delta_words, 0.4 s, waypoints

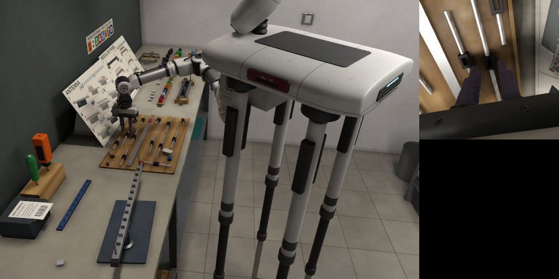R -355 867 1454, -1 100 0, -99 -1 10, 26. Base. Camera 917, 2 53 85, 100 -4 0

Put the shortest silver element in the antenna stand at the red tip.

R down 27 tipaway 0 B500500500
